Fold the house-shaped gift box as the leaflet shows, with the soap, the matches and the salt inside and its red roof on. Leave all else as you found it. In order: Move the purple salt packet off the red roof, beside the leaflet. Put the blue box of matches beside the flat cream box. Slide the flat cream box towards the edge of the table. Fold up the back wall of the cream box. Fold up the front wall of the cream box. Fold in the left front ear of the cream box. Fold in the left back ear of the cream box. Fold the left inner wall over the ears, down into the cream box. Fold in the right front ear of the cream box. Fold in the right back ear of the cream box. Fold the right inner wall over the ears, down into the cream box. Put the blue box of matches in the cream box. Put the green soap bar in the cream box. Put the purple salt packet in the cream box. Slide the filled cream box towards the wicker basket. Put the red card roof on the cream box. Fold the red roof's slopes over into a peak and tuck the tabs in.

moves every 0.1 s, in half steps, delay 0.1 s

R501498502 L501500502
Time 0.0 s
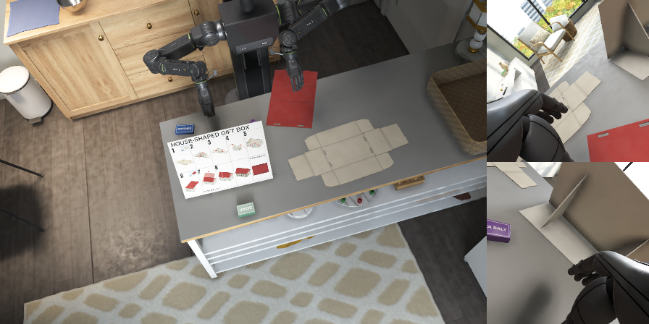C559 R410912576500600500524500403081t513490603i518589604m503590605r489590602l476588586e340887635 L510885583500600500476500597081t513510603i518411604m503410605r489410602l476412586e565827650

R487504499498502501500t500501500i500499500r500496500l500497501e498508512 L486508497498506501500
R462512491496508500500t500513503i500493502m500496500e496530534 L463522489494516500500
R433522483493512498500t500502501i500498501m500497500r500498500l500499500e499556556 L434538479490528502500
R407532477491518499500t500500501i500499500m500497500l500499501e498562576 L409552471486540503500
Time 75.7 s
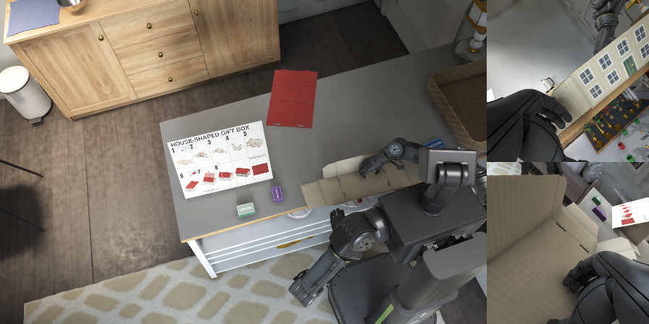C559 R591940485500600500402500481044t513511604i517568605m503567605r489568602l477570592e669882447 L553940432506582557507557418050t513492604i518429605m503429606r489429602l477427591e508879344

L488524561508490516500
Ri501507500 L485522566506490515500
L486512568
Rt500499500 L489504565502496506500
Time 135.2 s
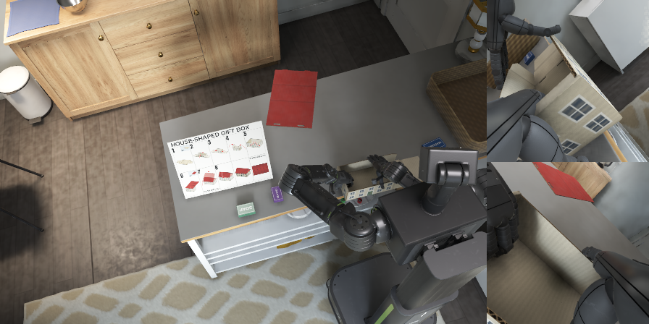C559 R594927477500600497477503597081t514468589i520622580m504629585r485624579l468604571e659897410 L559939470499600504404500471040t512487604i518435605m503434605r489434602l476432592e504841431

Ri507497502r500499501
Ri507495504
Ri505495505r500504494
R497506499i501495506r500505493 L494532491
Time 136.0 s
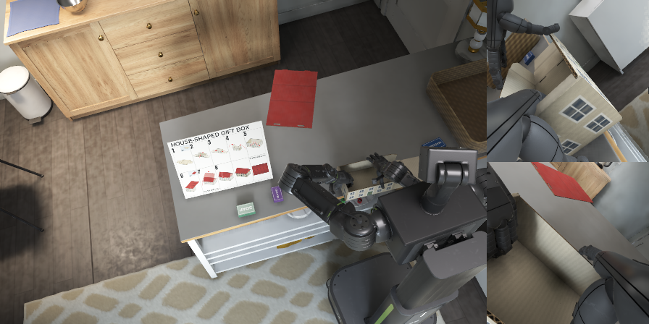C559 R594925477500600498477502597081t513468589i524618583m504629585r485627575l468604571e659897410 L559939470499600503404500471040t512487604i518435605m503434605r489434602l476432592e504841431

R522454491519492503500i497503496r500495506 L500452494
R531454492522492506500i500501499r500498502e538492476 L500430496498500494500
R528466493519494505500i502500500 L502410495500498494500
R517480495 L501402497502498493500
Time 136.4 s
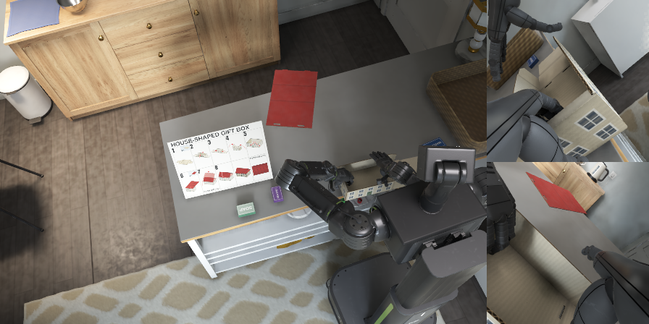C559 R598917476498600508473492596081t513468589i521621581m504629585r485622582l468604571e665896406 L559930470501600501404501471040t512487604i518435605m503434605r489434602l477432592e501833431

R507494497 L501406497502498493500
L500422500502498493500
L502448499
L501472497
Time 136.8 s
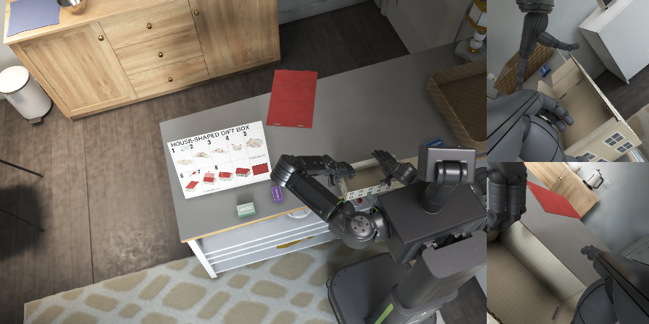C559 R599916476497599510473490596081t513468589i522621581m504629585r485622582l468604571e666896405 L559918470504600502405505470040t512487604i518435605m503434605r489434602l477432592e498824429

hold
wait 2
L500502500
Ri500500501l499501498
Rt500502502i500496505m500498502r500500501
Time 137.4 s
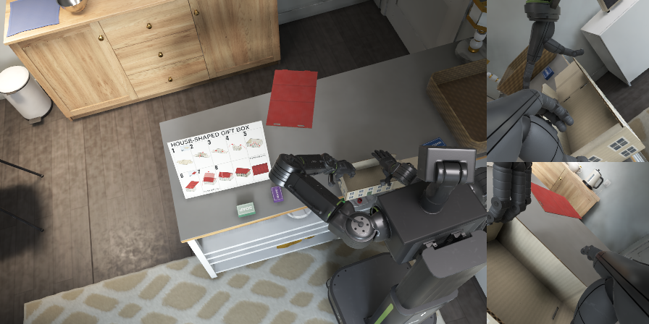C559 R599916476497599510473490596081t513468589i522621581m504629585r485622582l468604571e666896405 L559915470505600502405505470040t512487604i518435605m503434605r489434602l477432592e497821429

Rt500508507i498486514m500490510r501495505l500500499
Rt501514511i497477519m500475517r502487512l503496504
Rt500517511i496478515m500471515r503480515l506490510
Rt500513507i497481510m500473509r503477513l507489510
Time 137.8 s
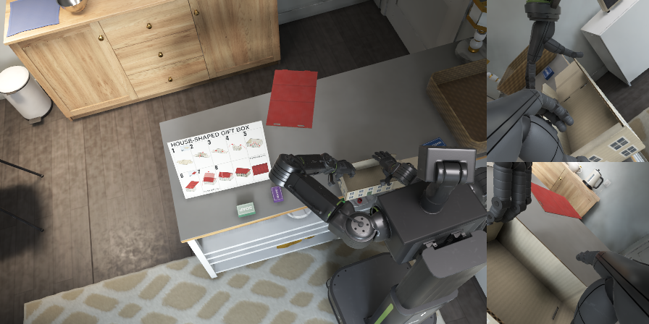C559 R599916476497599510473490596081t513476596i520608594m504618596r486616588l469602574e666896405 L559915470505600502405505470040t512487604i518435605m503434605r489434602l477432592e497821429

Rm500484504r502485508
Rt499504501r501489504l503495504
hold
R505502496t499503501i500493502m500496500r501494501l501496503 L506502500t500502500i500497500m500497500r500497500l500497500
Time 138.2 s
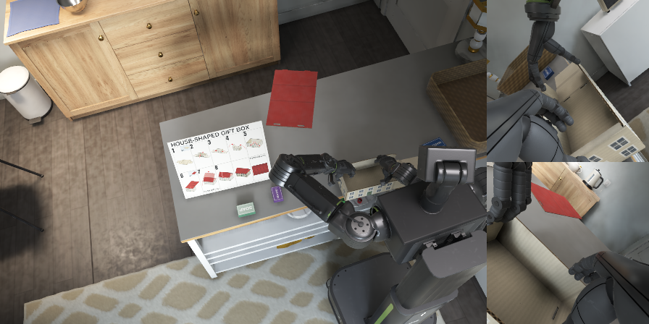C559 R599916476497599510473490596081t513489603i517590604m504591605r489594601l476590584e666896405 L559915470505600502405505470040t512487604i518435605m503434605r489434602l477432592e497821429

R526502483506498504500t500508502i500487502m500491500r501490501l500493504 L527500509498500505500t500508500i500492500m500492500r500492500l500494500
R551500465510496509500t500513501i500485501m500489500r500487500l500491505 L553498520496500510500t500509500i500490500m500491500r500491500l500491499
R579498445517492515500t500514501i500489500m500489500r500488500l500490504 L566504525495500515500i500493500m500493500
R599496431523490519500t500510500i500491500m500489500r500488500l500490503 L569516527497502514500
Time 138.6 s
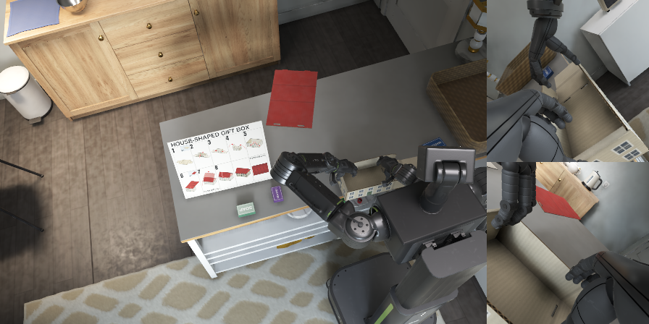C559 R601916474496599512472487595069t512497605i517577606m504582606r490582602l477582589e669895403 L561915471504600501405504470053t512493604i518427605m503428605r489427602l477425592e500820431

R606498421525488520500t500509500i500496500m500489500r500495500l500491501 L556538521498504512500
R604500420525488520500t500503500i500496500m500495500r500495500 L540560514500506506500
R589514426524490518500t500502500m500496500r500496500 L525584509501510502500e532570515
R575530434524492518500t500501500 L516598507500512500500e521590505
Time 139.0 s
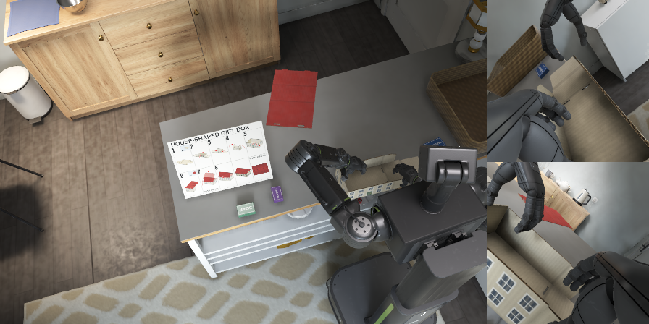C559 R616916464485596523469474591048t512509605i517569606m504569606r490572602l477570591e690884387 L571919474497600499404497471060t512496604i518424605m503424605r489425602l477422591e512820440

R561560442524494518500t501516498i500492499m500495499 L510592504e514586497
R552584447526494516500t500502500i501500500m500499500 L505578502e508568493
R539600457519496510500t500498500i500502500 L504562499
R526604468514498503500i500504500 L502554499
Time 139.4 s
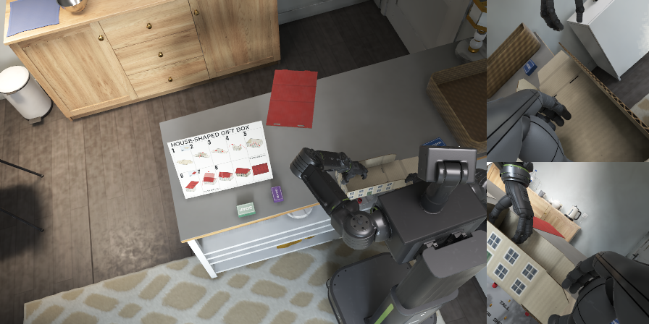C559 R626922456475590534470459586035t513517604i517563605m504566605r490568602l477570591e694873369 L573933476497600498403497476060t512497604i518424605m503424605r489425602l477422591e515834440

R512594482508500499500 L500552500
R503580492 L500548500
R501554497501502497500 L500536500
hold
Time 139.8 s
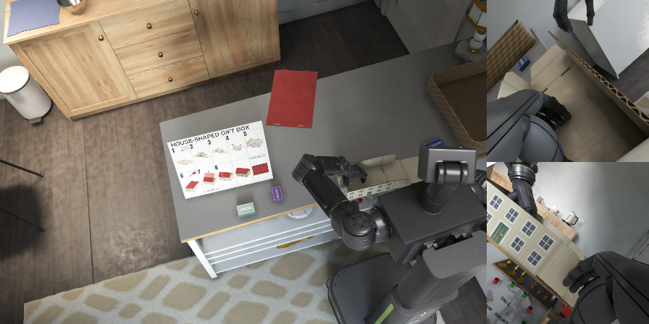C559 R629936453473588540470453583044t512511605i518567605m504567606r490568602l477570591e681875360 L573940476497600499403497476059t512497604i518424605m504425605r489425602l477422591e517842439

R500516500
L497522499500500504500
hold
Lm499498501
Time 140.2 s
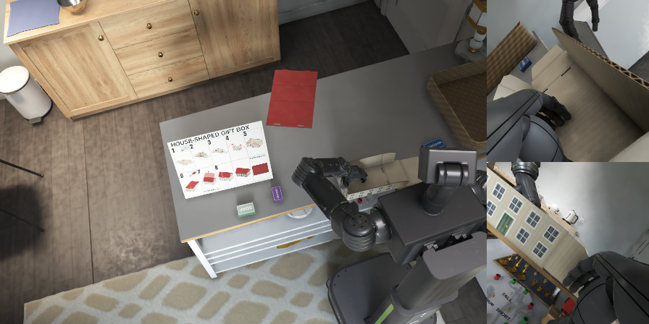C559 R629939453474588540470453583044t512511605i518567605m504567606r490568602l477570591e677877359 L573940476499600500403499476059t512497604i518425605m504426604r489425602l477422591e516844438

hold
Lm499497502
hold
R500502504 Li500499501
hold
L497522499m499496502
Li500498500
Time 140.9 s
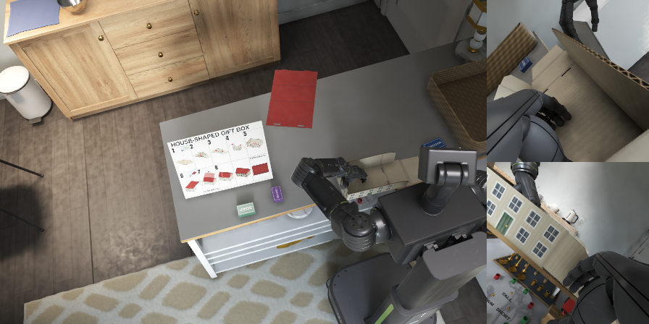C559 R629939453474588540470453583044t512511605i518567605m504567606r490568602l477570591e678877360 L573940476499600501403500476059t512497604i518425606m504425605r489425602l477422591e516844438

hold
Lm499496502
Lm499495502
hold
R497510510505502496500
R492520523513508489500
R487526537514510486500 Lm499494502
R487524548512510487500 Li500497500
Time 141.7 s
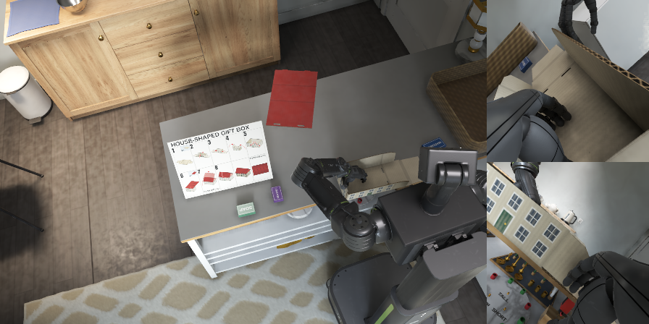C559 R629940455477587543470451582044t512511605i518567605m504567606r490568602l477570591e675878359 L573940476499600501403499476059t512497604i518425606m504426605r489425602l477422591e516844438

R485516555505506491500
R484508558500504496500 Lm498494502
R478500558497504497500
R472494554495504498500m499501500
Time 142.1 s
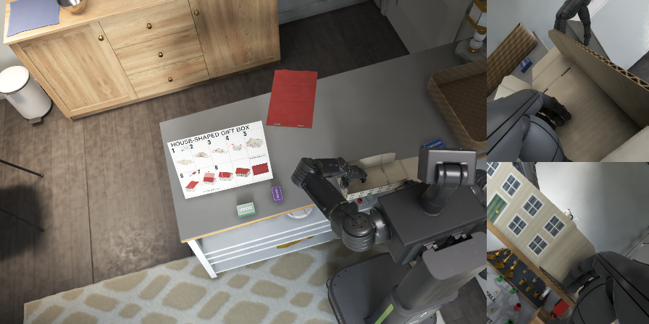C559 R627942463483586547471450581043t512511605i518567605m504566606r490568602l477570591e666883362 L573940476499600501403500476060t512497604i517424606m503425605r489425602l477422591e516844438

R463486549488506496500
R455478539481506497500e568518579
R449468529473504498500i500502500e574514589 Li501498499m499493501
R446462515467502502500i500503500e571510592
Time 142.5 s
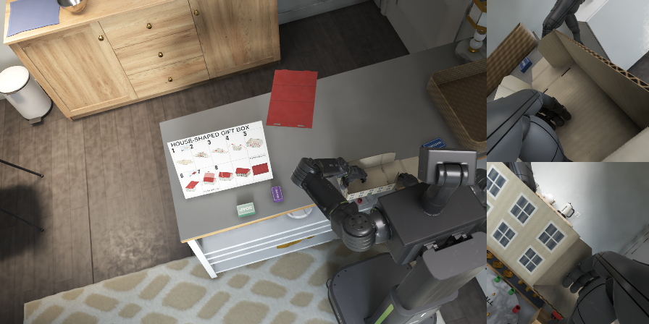C559 R620939470486590541473457586043t512511605i517566605m503567606r490568602l477570591e674888375 L573940476499600501403499476059t512497604i517424605m503425605r489425602l477422591e516844438

R445460502464500506500i501503500 Lm498493502
R442462491468500506500 Li500498500
R449470486476500505500
Lm498492502
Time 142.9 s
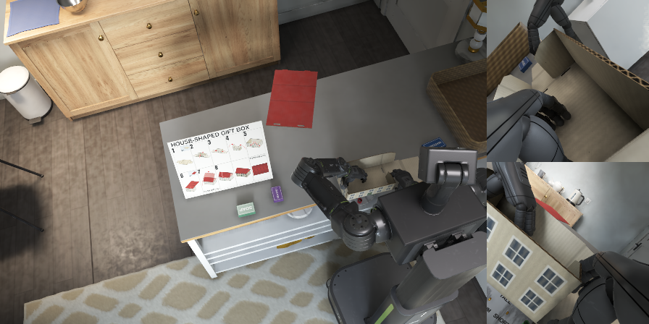C559 R613933470484595527474470592044t512511605i518568605m503567606r490568602l477570591e679889384 L573940476499600501403499476059t512497604i518425605m504425604r489425602l477422591e516844438

Lm498492502
Lm498492503
R498502501498500501500 Li500498501m498492503
hold
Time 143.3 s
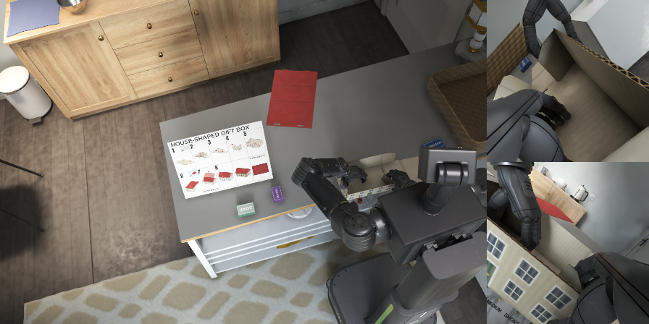C559 R610931468483596523475473593045t512511605i518569605m503568606r490568602l477570591e678890385 L573940476499600501403499476059t512497604i518424605m503425604r489425602l477422591e516844438

Lm498491503
hold
R496502501t500505500i500495501m501494500r500495500l500493500 Li501497500
R488502496500502500500i500495500
R482500492t500505500i500495500m500494500r500495500l500493500
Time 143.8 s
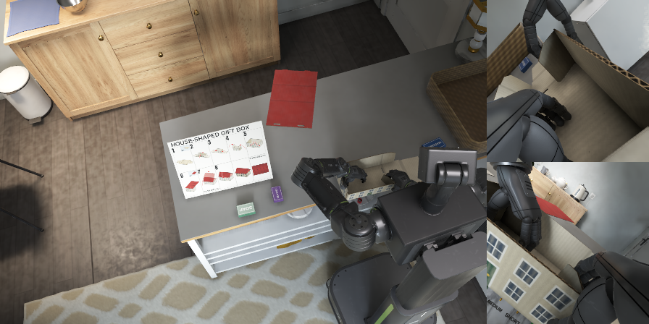C559 R609931468483596523475474593040t513513605i518567606m503564606r490565602l477566591e678890386 L573940476499600501403500476059t512497604i518424606m504425605r489425602l477422591e516844438

R476500488497502499500t500505500i500494500m500494500r500495500l500494500 Lm498490502
R475500486497502499500t500504500i500499500m500494500r500495500l500494500 Li500498499
R473498487t500505500m500494500r500495500l500495500
R475500486498502501500t500505500m500494500r500495500l500495500 Li500498499m497490502
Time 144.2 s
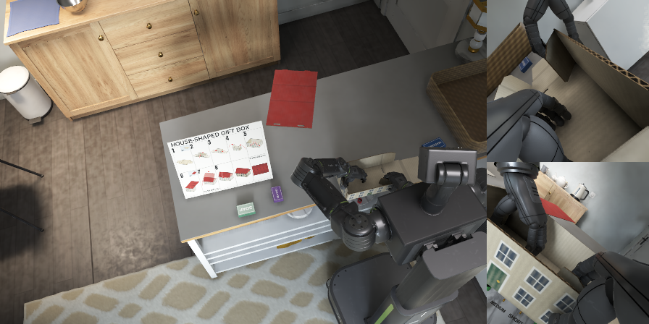C559 R606931466484596522476474594029t513518605i517564606m504557606r490559602l477558591e675891384 L573940476499600501403500476060t512497604i518423605m504425605r489425602l477422591e516844438

R476500488498504501500t500505500m500494500r500495500l500495500e483504496 Li500501500
R478500489498506501500t500505500m500499500r500495500l500496500e489504500
R480500488500506500500t500505500m500500499r500495500l500496500e493504503 Lm498489502
R483500490500506500500t500506500r500495500l500497500e494504500 Li500501500
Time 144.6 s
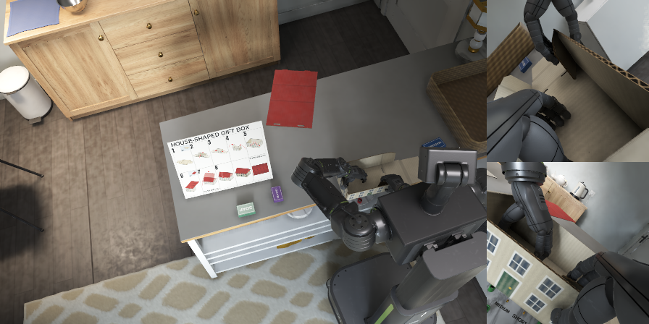C559 R602930464484596522478475594022t513525605i518565606m503554606r490552602l477552591e671891383 L573940476499600501403499476060t512497604i518424605m503425605r489425602l477422591e516844438

Rt500506500r500496500
Rt500505498i500496499m500496499r500502500l500503500 Lm497488502
Rt501510496i500492499m500495499
Rt502513494i500492498m500494498
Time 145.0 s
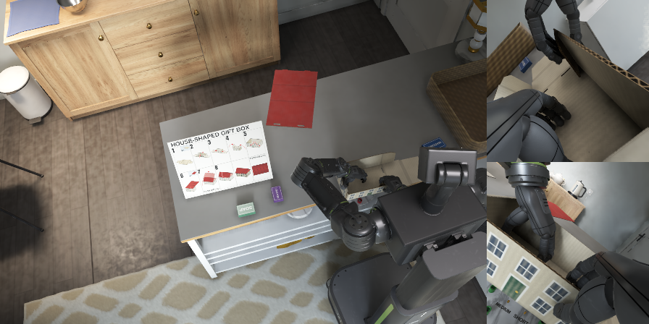C559 R601930463485596522480475595015t513530604i518562605m503553605r490551602l477552591e671892383 L573940476499600501403499476060t512497604i518424605m503425605r489425602l477422591e516844438

R501504502t501508497i500496500m500496499
Rt501508498i500498500m500496499r500498499l500499500 Lm498488502
Rt501506498m501495499
Rt501508497i500498499l500498500
Rt501509497i500497499m500494498 Lm498488502
hold
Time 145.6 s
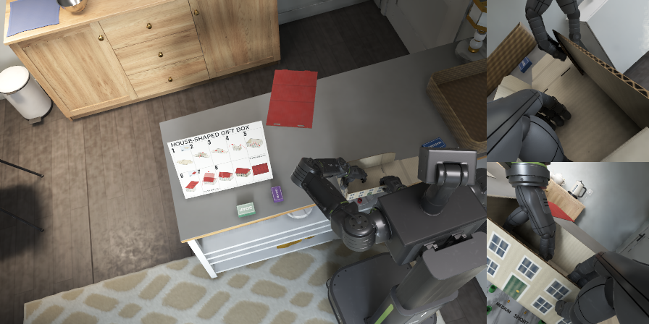C559 R601930463485596522480475595006t513534603i517554604m503550606r490551601l477552591e671892383 L573940476499600501403499476060t512497604i518424605m503425605r489425602l477422591e516844438

Li499501501m498487502
Rt501511496i500498500m501493497l500499500
R501502504t501505498i500499500m501497499
R502502506t500499500i500501500m499500500l500501500
R503500507503500501500m499501500r500501500l500502500
R506500509t500499500i500502500m500502500r500502500l500503500
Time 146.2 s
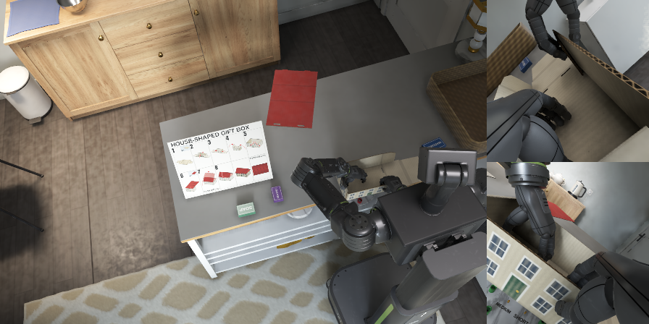C559 R601930463484596522480475595008t513532604i517554604m503551606r490551601l477552591e671892383 L573940475499600501403500476060t512497604i518424606m503424605r489425602l477422591e516844438

R506498509503500503500t500499500i500503500m500502500r500503500l500503500
R507498508t500499500i500503500m500503500r500504500l500503500 Li500502499
R507496506503500503500t499489500i500511501m500510500r500509500l500509500
R507494506503500503500t499480499i500519500m501514499r500514501l500511500
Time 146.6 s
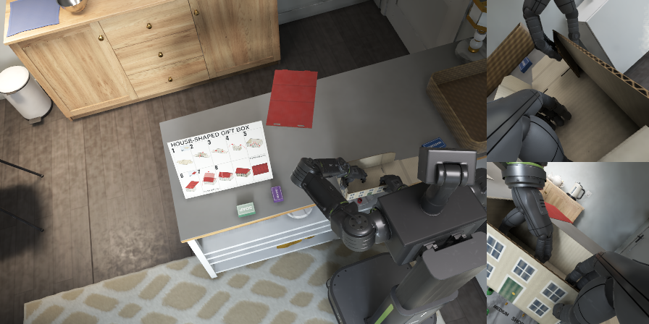C559 R601929464484596524480473594015t513529604i518558604m503554606r490554601l477555591e671891383 L573940476499600501403500476060t512497604i518424606m503424605r489425602l477422591e516844438

R509480505505498502500t499477499i500521500m501513500r500512501l500513500 Li500499500
R515460505506496504500t500488500i500517499m500507500r500508500
R519444505509494505500t500498501i500506500m500503500l500505500
R523436508509494505500i500495501
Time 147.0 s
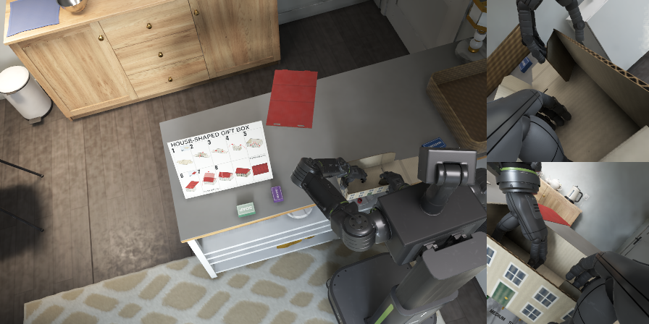C559 R602926464482595526480471593055t512507604i518581605m503569606r490568602l477569592e673891383 L573940476499600501403500476059t512497604i518425605m503424605r489425602l477422591e516844438

R520440518508492503500i500491501
R518448536502492499500t500501500i500491501
R517460564494492496500i500494500 Lm498487501
R516470595488490492500i500495500e522512631
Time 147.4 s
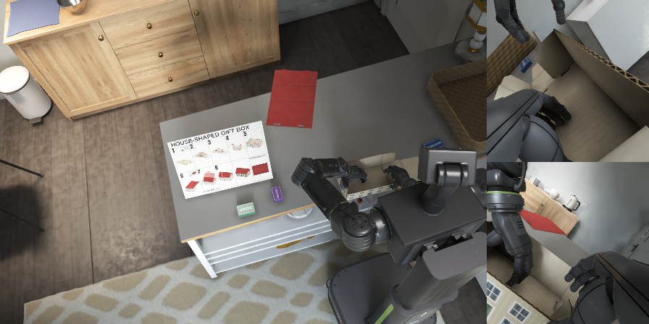C559 R606915467479594529476467591049t512510605i517574606m503569606r490569602l477571592e680890388 L573940476499600501403499476060t512497604i518425605m503424605r489425602l477422591e516844438

R514480623482488488500i500496500e515508662
R515484640480486487500e508498678 Lm498487502
R516488649479486485500
R517496650478486483500
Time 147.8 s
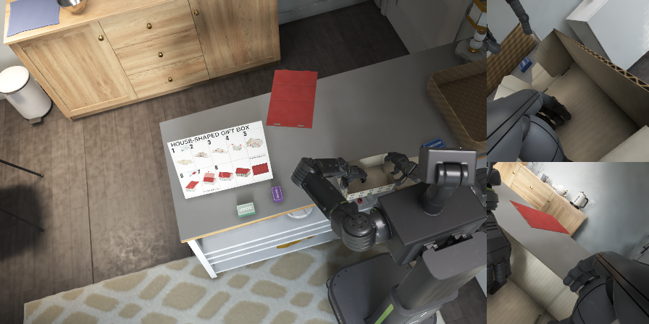C559 R607912482483596521470475592047t512510605i517569606m503569606r490569602l477571592e681891406 L573940476499600501403499476060t512497604i518425605m503424605r489425602l477422591e516844438

R517510650478488483500
R515530647477490481500
R514542634479494480500
R511546614482494481500
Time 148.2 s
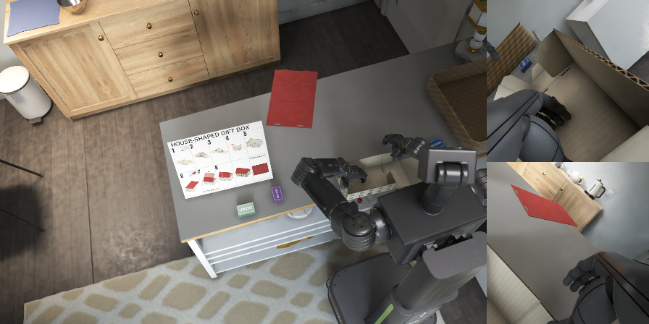C559 R610913503491599508462489592047t512510605i517569606m503569606r490569602l477571592e678888429 L573940476499600501403499476060t512497604i518425605m504424605r489425602l477422591e516844438

R508540585488496485500 Li500499500m497487502
R505528552
hold
hold
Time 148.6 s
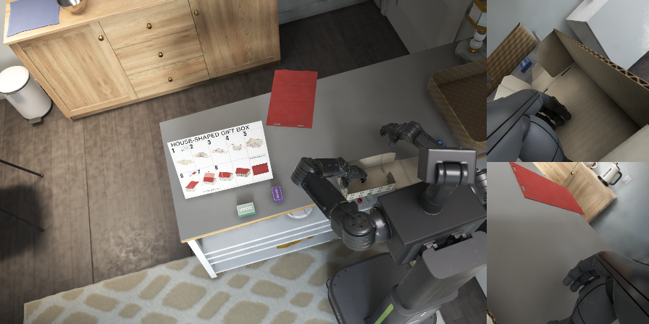C559 R611919518500600500459500591047t512510605i517569606m503569606r490569602l477571592e671884442 L573940476499600501403500476060t512497604i518425605m504424605r489425602l477422591e515844437

Li500499501
hold
hold
hold
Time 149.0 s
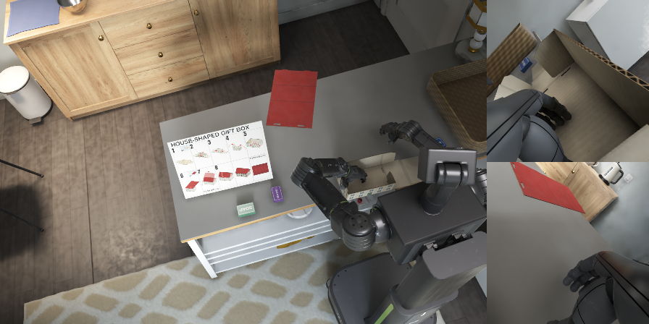C559 R611919519500600500459500591047t512510605i517569606m503569606r490569602l477571592e671884442 L573940476499600501403500476060t512497604i518425606m504424605r489425602l477422591e515844437

hold
Li499499499
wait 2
Lm496487502
Li501500500
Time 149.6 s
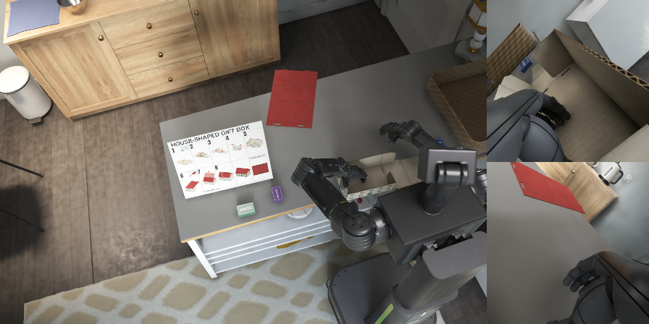C559 R611920519500600500459500591047t512510605i517569606m503569606r490569602l477571592e671884442 L573940476499600501403500476060t512497604i517424605m503424605r489425602l477422591e515844437

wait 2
R502528499
R503552497
R502580495
R504592494
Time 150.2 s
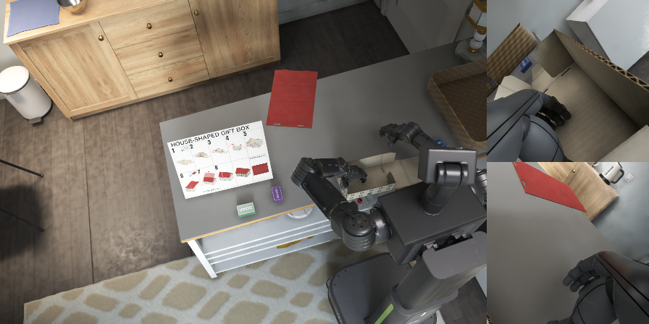C559 R611923519500600500459500591047t512510605i517569606m503569606r490569602l477571592e671885442 L573940476499600501403500476060t512497604i518424605m503424605r489425602l477422591e515844437

R506586489 Lm496486501
R508568482500502500500
R511546468
R514530454497504499500 Li500501500
